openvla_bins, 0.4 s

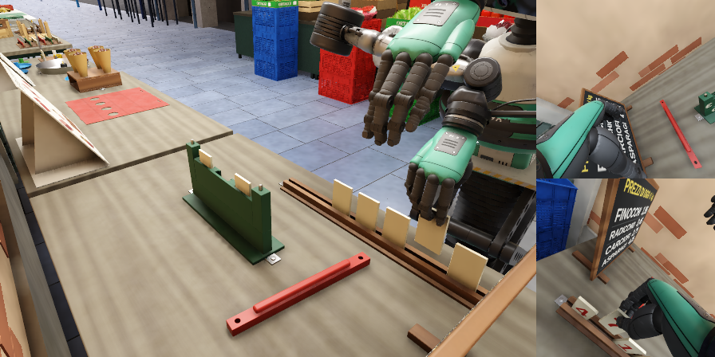R 281 59 596, 3 86 50, -71 38 -60, 1, tips 16 38 124, 22 55 126, 4 53 125, -13 50 122, -28 50 109. L 166 -77 454, 3 86 50, 74 -35 57, 96, tips 15 12 123, 21 -106 124, 4 -106 125, -13 -107 122, -28 -104 102. Camera 1292, -3 -86 -50

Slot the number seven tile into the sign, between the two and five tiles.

77 96 119 124 130 125 0 128 127 128 128 128 128 128 128 128 128 128 128 128 128 128 128 128 128 128 128 128 255 128 128 128 128 128 128 128 128 128 128 128 128 128 128 128
